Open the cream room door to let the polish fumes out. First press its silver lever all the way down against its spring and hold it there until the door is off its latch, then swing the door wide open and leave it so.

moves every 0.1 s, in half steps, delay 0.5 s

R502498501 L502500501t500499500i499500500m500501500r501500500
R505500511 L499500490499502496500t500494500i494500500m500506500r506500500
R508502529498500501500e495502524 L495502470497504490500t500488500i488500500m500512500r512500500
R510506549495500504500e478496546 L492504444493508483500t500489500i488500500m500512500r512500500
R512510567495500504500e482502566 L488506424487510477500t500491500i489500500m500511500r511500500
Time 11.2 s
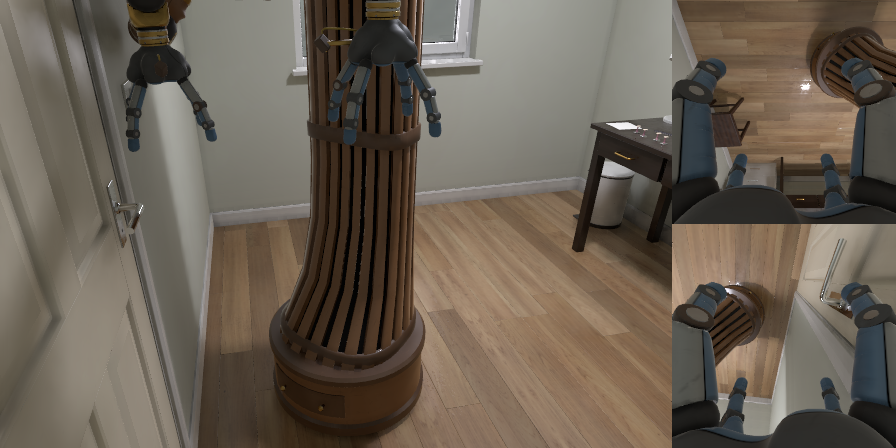C527 R402573517501600497409502541195t500390679i609500679m500609679r391500679e373527616 L516561480500600500418500557195t500610679i610500679m500390679r390500679e443495553

R515512579495500504500e500516577 L483510401481514470500t500494500i489500500m500511500r511500500
R516510581494500502500e507518581 L481512378473520464500t500495500i489500500m500511500r511500500
R517510580495500504500e505512582 L479514366464524463500t500495500i489500500m500511500r511500500
R517512580497500503500e502504579 L479516366458526464500t500493500i489500500m500511500r511500500
R517512578497500503500e498496578 L482518368454530470500t500492500i489500500m500511500r511500500
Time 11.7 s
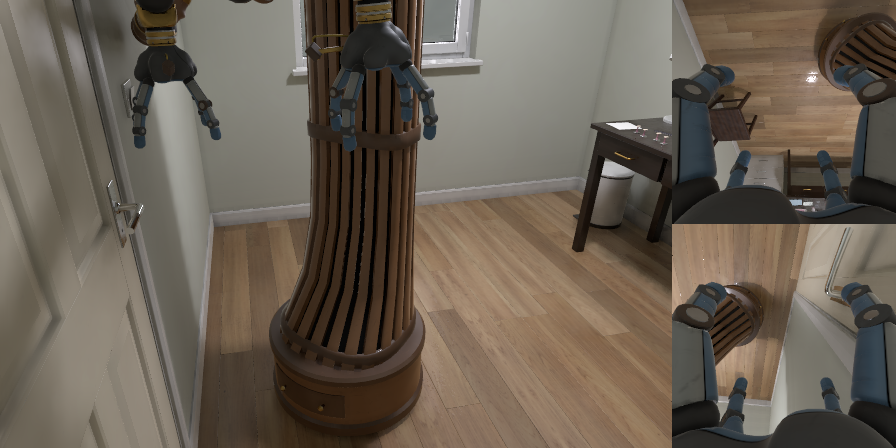C527 R404575528499600493409502541195t500390679i609500679m500609679r391500679e370528626 L514562465515599493423516562170t500595679i594500679m500406679r406500679e444498555

R517512578497500503500e494488579 L484518369453534474500t500491500i488500500m500512500r512500500
R515510573497500503500e492484571 L487518372452536479500t500491500i488500500m500512500r512500500
R512508561497500503500e492482559 L487522372451540483500t500491500i488500500m500512500r512500500
R512506547e493486542 L487524370454542486500t500491500i488500500m500512500r512500500
R510506533500500500500e494488529 L484528367457544490500t500491500i488500500m500512500r512500500
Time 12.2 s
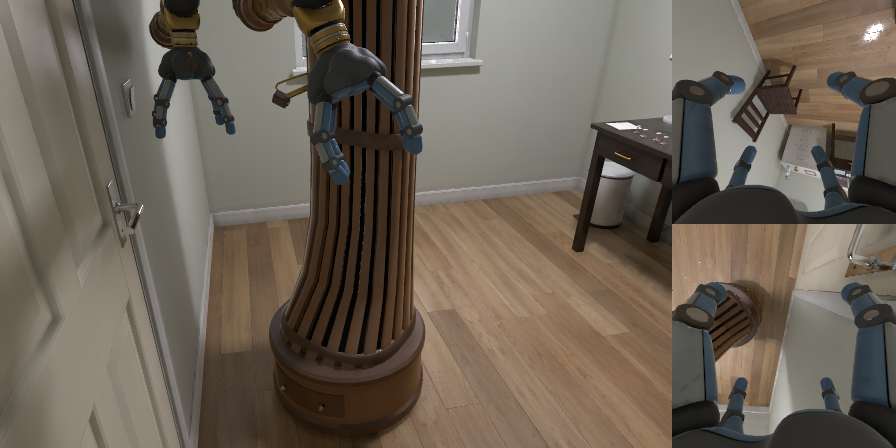C527 R408578550496599487409502541195t500390679i609500679m500609679r391500679e371530651 L509566427539581456450559564142t500585679i577500679m500423679r423500679e455514559

R508504519 L480530383465542494500t500490500i488500500m500512500r512500500
L481530408472538496500t500488500i495500500m500505500r505500500e574536455
L479526423477534499500t500488500i495500500m500505500r505500500e570528454
R501498502 L475524436479528500500t500488500e572524454
R501498504 L471528450484526501500t500496499i490500498m500510498r510500498e569520459
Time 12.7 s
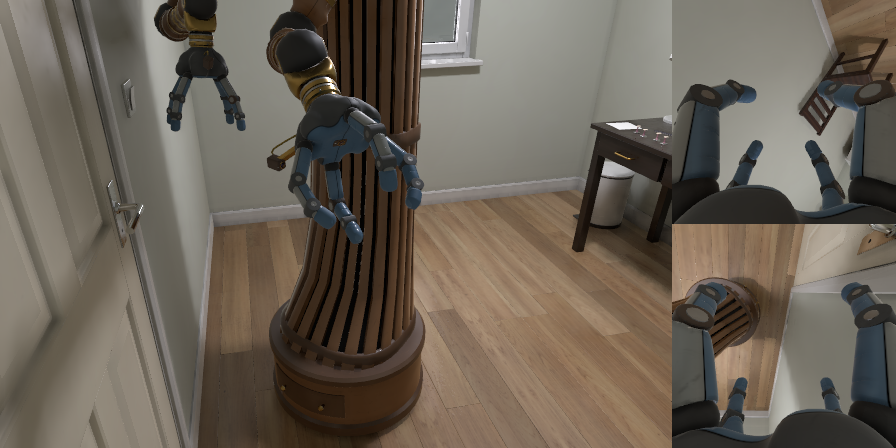C527 R411580563494598483409501541195t500390679i609500679m500609679r391500679e369525667 L504570393529554421479584549113t500572679i561500679m500439679r439500679e476532553

L467530458486524502500t500498500i499500500m500501500r501500500
L458532464487524506500t500497500
L440540472490524507500
L428548484492524509500
L420548498493524511500
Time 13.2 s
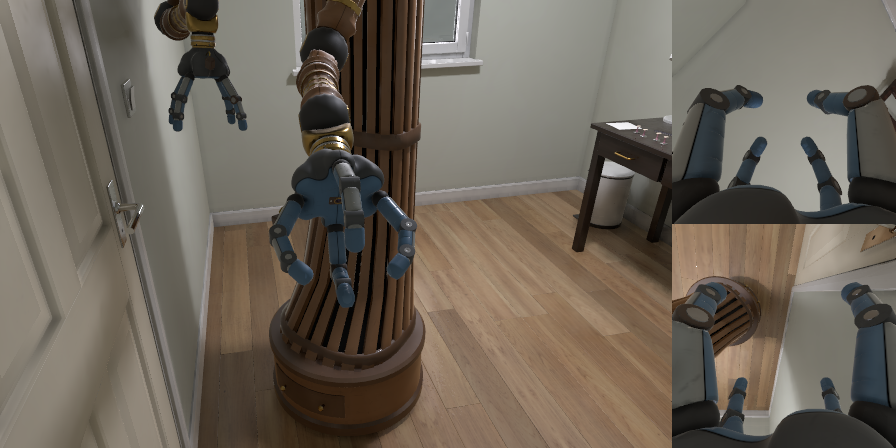C527 R411580564494599484409501541195t500390679i609500679m500609679r391500679e369525668 L494579370504535407494593535085t500555679i549500678m500451678r451500678e492537540

L417548514495522512500
L412546526498522513500
L410542533498522515500
L412542542500524515500
L414536548502524514500
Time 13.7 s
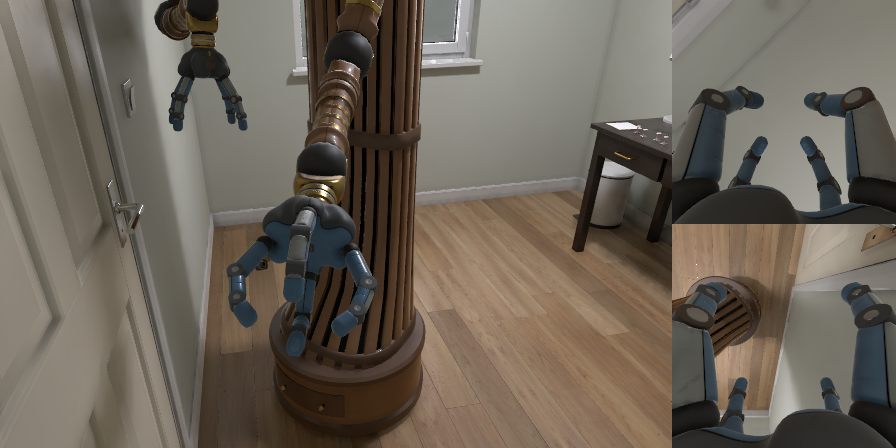C527 R411580564494599484409501541195t500390679i609500679m500609679r391500679e369525668 L477589364485527405493596529084t500552679i552500679m500448679r448500679e505538529

L418534555503526516500
L420530561505528515500
L424528566506528515500
L426522574506530515500
L430518581506534515500
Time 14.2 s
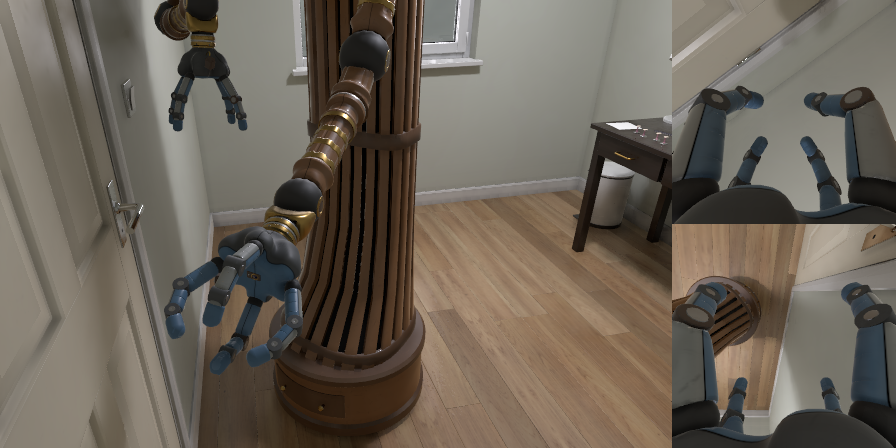C527 R411580564494599484409501541195t500390679i609500679m500609679r391500679e369525668 L451601373464523410487595530084t500552679i552500679m500448679r448500679e512537523

L434514588508536514500
L440508593510536514500
L445504597512536511500
L451500602511534509500
L458494606512532507500
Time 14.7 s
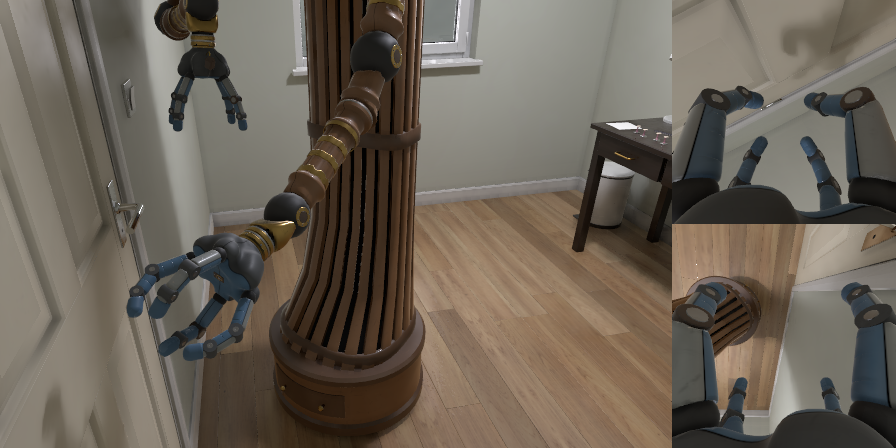C527 R411580564494599484409501541195t500390679i609500679m500609679r391500679e369525668 L429609392439521423482591539084t500552679i552500679m500448679r448500679e519538521

L465488606512530505500
L474484604511526503500
L479482600513522500500
L483478599512518499500
L488476600512514497500
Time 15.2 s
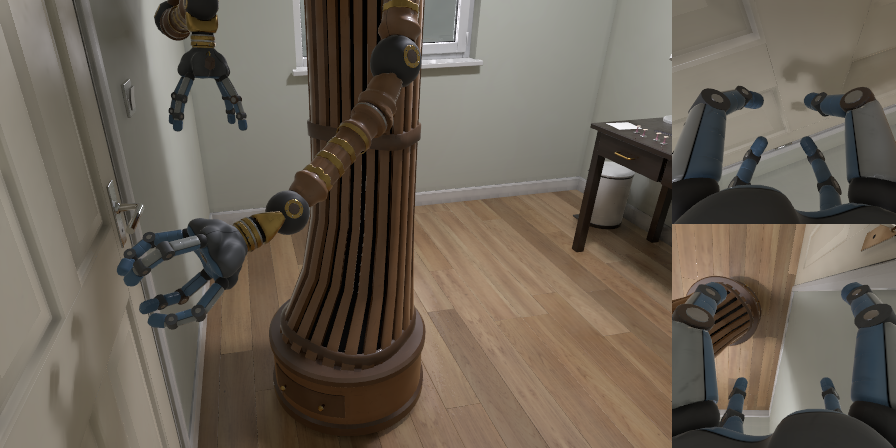C527 R411580564494599484409501541195t500390679i609500679m500609679r391500679e369525668 L413610420418521447488584553084t500552679i552500679m500448679r448500679e531541524

L493474602512512497500
L495470604511508495500
L498468607510504491500
L503466608509500489500
L507466600507498489500
